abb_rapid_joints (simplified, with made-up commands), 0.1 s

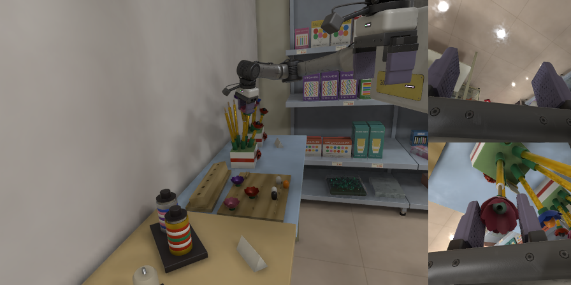R joints 71 57 -69 107 68 -105 13, 515 -356 294, 9 -26 -96, 52 -81 27, 42. L joints 112 73 -83 130 113 -106 61, 342 327 466, 0 0 -100, 0 -100 0, 94. Torso joints 404. Base. Camera 644 832 525, 2 -95 -30, -100 1 -9
T_ROB_R: MoveAbsJ [71.3,56.8,-68.9,107.5,67.6,-105.4,13.0], v10, fine, tool0;
T_ROB_R: g_MoveTo 42.0;
T_ROB_L: MoveAbsJ [111.7,73.2,-83.4,130.5,113.2,-106.2,61.1], v10, fine, tool0;
T_ROB_L: g_MoveTo 94.0;
Set_torso [404.1];
Set_base [0.0,0.0,0.0];

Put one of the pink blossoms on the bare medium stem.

T_ROB_R: MoveAbsJ [71.1,56.9,-69.0,107.4,67.2,-105.2,12.9], v30, fine, tool0;
T_ROB_R: g_MoveTo 41.1;
Set_base [-0.2,0.1,0.0];
